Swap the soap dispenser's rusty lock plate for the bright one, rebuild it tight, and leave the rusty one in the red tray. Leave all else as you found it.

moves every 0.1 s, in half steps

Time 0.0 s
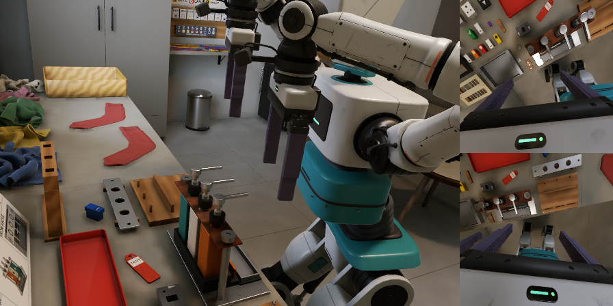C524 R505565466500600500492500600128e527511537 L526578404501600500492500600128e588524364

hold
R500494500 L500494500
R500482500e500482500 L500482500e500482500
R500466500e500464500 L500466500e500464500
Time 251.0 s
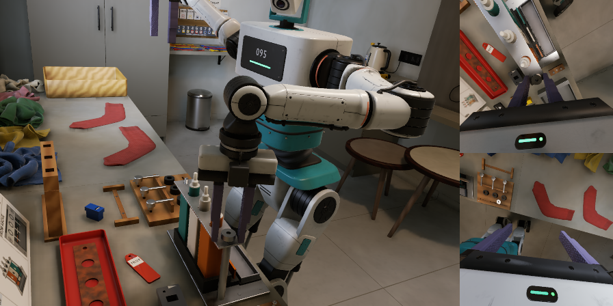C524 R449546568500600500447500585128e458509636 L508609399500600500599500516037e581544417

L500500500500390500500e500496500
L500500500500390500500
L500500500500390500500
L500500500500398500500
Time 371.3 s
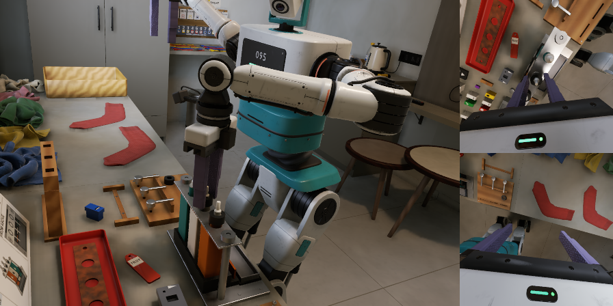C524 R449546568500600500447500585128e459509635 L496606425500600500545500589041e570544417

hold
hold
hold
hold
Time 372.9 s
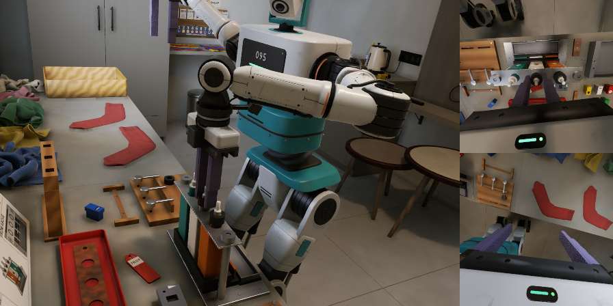C524 R449545568500600500447500585128e459509635 L496606425500600501541500409031e570546417

L500500500498616500500
L500500498498616500500
L500500498500616500500e502494500
L498500498498616502500
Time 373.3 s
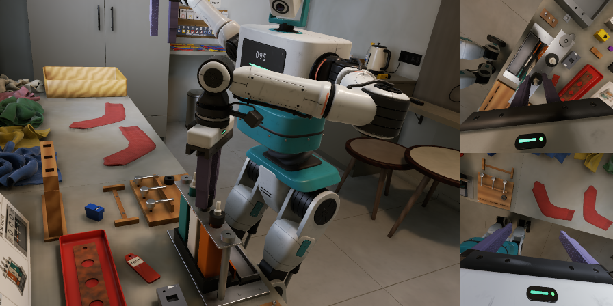C524 R449545568500600500447500585128e459509635 L496606425501600501455501411031e570546417

L498500500498616502500
L498500500498616502500
L498500500498616502500
L498500500500616502500
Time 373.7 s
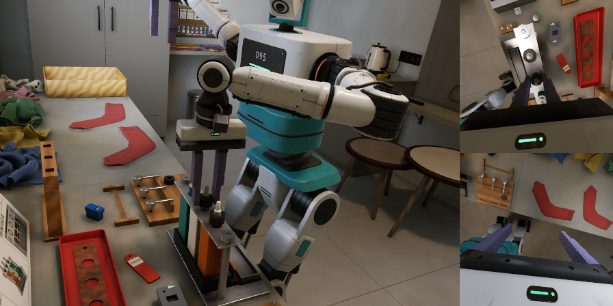C524 R449545568500600500447500585128e459509635 L496606425501600500402501479031e570546417

L498500500500616502500
L500500500498616502500
L500500500498616502500e502494500
L500500500500614502500
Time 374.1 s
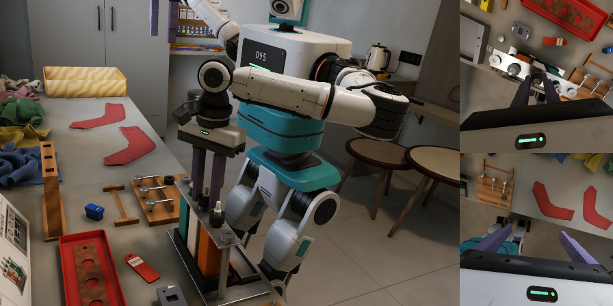C524 R449545568500600500447500585128e459509635 L496606425500600500422500562031e570546417

L500500500500614500500
L498500500500616500500
L498500500500608500500
L500500500500568502500
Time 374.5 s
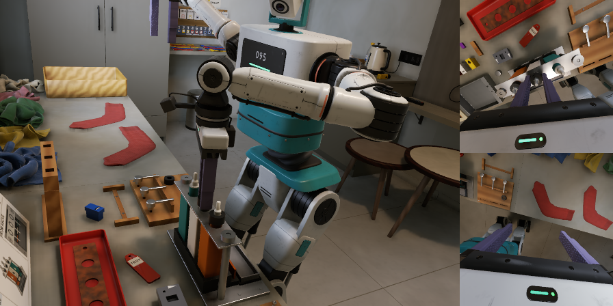C524 R449545568500600500447500585128e459509635 L496606425501600500485500599031e570547417

hold
hold
L498500502500500500500
hold
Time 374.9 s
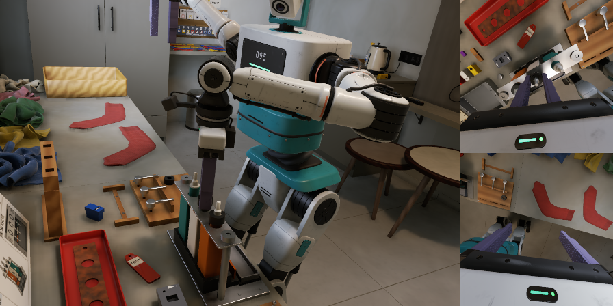C524 R449545568500600500447500585128e459509635 L496606425500600500495500600031e570547417

L500500500
L500500500500500500510
hold
hold
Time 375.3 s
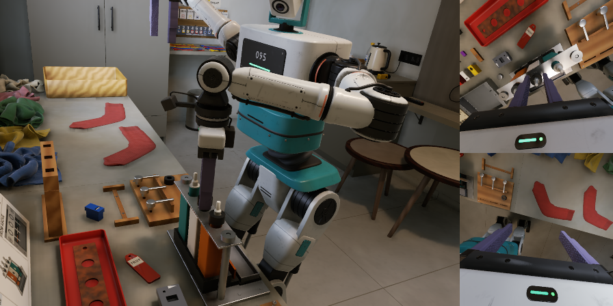C524 R449545568500600500447500585128e459509635 L496606425501600500495500600041e569547417

hold
L500500500502478502500
L500500500502432502500
L500500500500396500500e502494500
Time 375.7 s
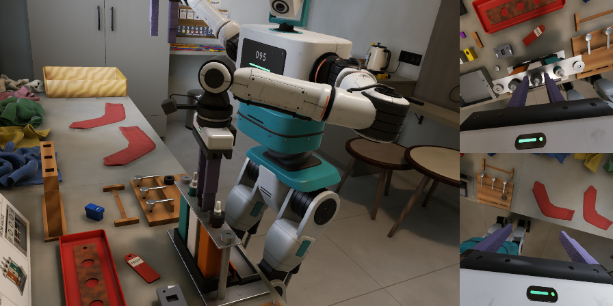C524 R449545568500600500447500585128e459509635 L496606425500600500472500596041e570547417

L500500500500386500500
L500500500502386500500
L502500500502384500500
L500500500502384500500
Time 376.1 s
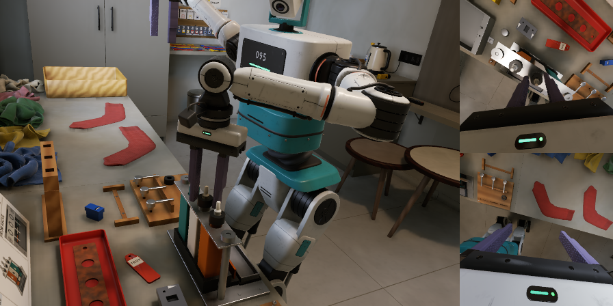C524 R449545568500600500447500585128e459509635 L496606425500600500404500529041e570547417

L500500500500386500500e502494500
L500500500500386500500
L500500500502384500500
L500500500502384500500
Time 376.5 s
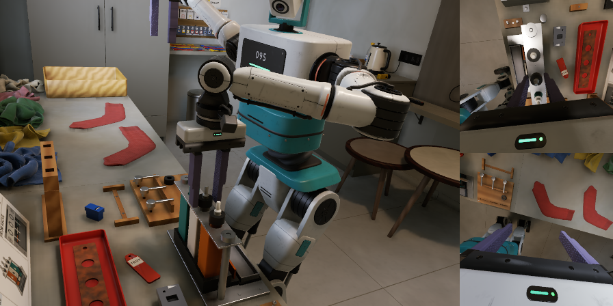C524 R449545568500600500447500585128e459509635 L496606425500600500417500444041e570546417

L500500500500384500500
L500500500500384500500e502492500
L500500500502386500500
L500500500502386500500
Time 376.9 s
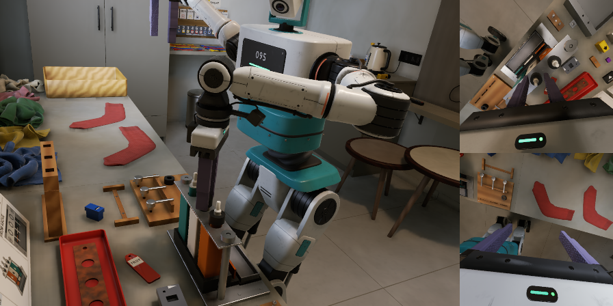C524 R449545568500600500447500585128e459509635 L496606425500600501491501400041e570546417

L500500500500384500500
L500500500500384500500
L500500500500384500500
L500500500500384500500
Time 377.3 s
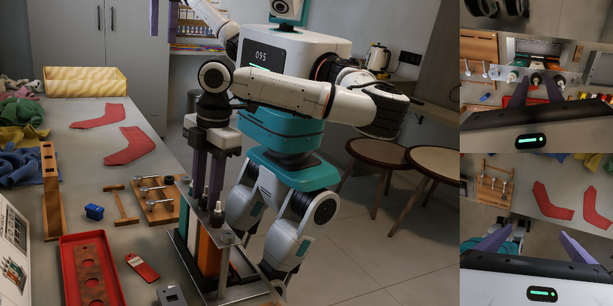C524 R449545568500600500447500585128e459509635 L496606425500600500572500430041e570546417

L500500500500386500500e502492500
L500500500500386500500
L500500500500384500500
L500502500502384500500
